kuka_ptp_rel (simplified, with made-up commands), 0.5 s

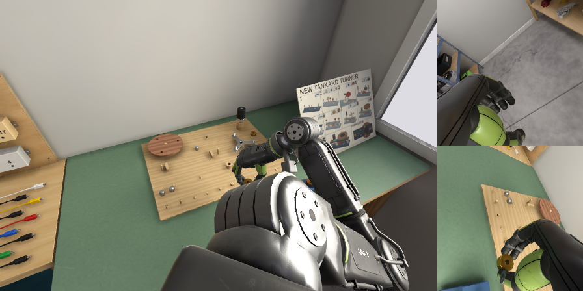R joints -45 17 85 126 83 -94 -40, 108 -500 110, 0 -1 -100, 100 7 0, 20, tips 15 28 124, 24 63 126, 6 63 125, -10 43 56, -22 42 51. L joints -47 58 92 132 68 -109 41, 221 533 284, 1 0 -100, -71 -71 -1, 41, tips 15 -19 124, 21 -75 125, 4 -75 125, -13 -75 121, -28 -76 109. Torso joints 467. Base. Head -70 40. Camera 47 -79 596, 26 -72 -64, -94 -34 0

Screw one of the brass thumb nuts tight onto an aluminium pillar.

R: PTP_REL {A1 -3.57, A2 -2.44, A3 4.14, A4 -4.61, A5 7.53, A6 -5.45, A7 -15.30}
R: GRIP(5.5)
L: PTP_REL {A1 -0.04, A2 0.02, A3 -0.16, A4 -0.01, A5 -0.09, A6 0.12, A7 0.07}
L: GRIP(40.4)
